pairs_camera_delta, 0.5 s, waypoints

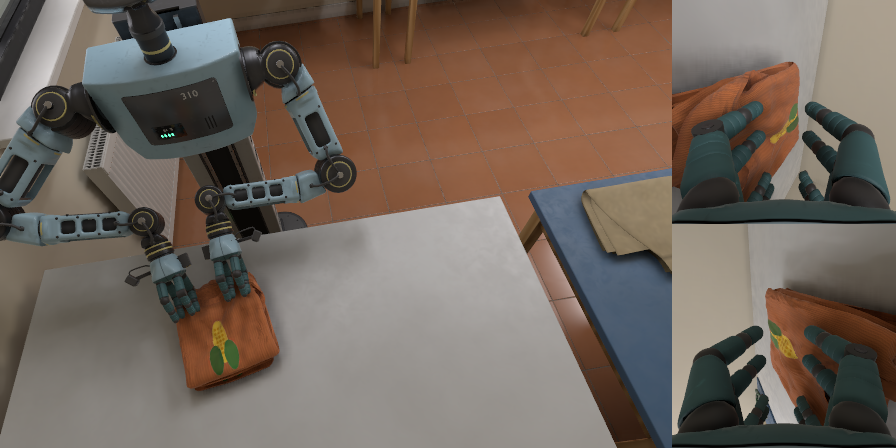R -343 199 911, 41 91 -1, -16 8 98, 42, tips 19 -29 131, 19 29 131, -19 29 131, -19 -29 131. L -229 157 928, 29 96 -4, 9 -6 -99, 43, tips 19 29 131, 19 -30 131, -19 -29 131, -19 30 131. Base. Camera 1753, -6 -53 -84

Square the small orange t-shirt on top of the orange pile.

R: position x=+1 y=+12 z=+22 rotation rx=+0.0 ry=-0.1 rz=+0.0 grip=-1 thumb thumb_x=+0 thumb_y=+0 thumb_z=+0 index index_x=+0 index_y=+0 index_z=+0 middle middle_x=+0 middle_y=+0 middle_z=+0 ring ring_x=+0 ring_y=-1 ring_z=+0 | L: position x=+2 y=+12 z=+21 rotation rx=+0.1 ry=+0.0 rz=+0.0 thumb thumb_x=+0 thumb_y=+1 thumb_z=+0 index index_x=+0 index_y=+0 index_z=+0 middle middle_x=+0 middle_y=+0 middle_z=+0 ring ring_x=+0 ring_y=+0 ring_z=+0 | base forward=+0 left=+0 turn_left=+0.0
